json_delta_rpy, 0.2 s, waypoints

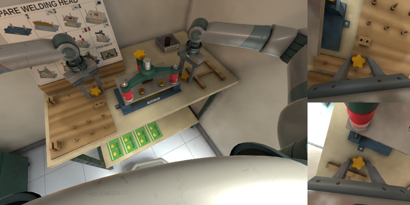R 587 -289 10, 0 0 -100, 88 48 0, 62. L 567 204 16, 0 0 -100, -60 80 0, 63. Base. Camera 124 -14 549, 51 -10 -85, -20 -98 0

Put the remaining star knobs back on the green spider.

{"right": {"position": {"x": -0.1, "y": -0.1, "z": -2.0}, "rotation": {"roll": 0.0, "pitch": -0.1, "yaw": 0.0}}, "left": {"position": {"x": -0.3, "y": -0.3, "z": -1.0}, "rotation": {"roll": 0.0, "pitch": -0.1, "yaw": 0.0}}}
